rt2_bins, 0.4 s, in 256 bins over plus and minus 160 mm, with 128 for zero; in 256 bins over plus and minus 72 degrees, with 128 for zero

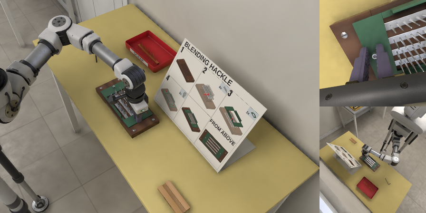R 650 -174 41, 0 0 -100, 11 99 0, 13. Base. Camera 298 -818 1008, 37 51 -78, 81 -58 0

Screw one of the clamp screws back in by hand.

0 138 136 128 128 128 128 226 128 128 128
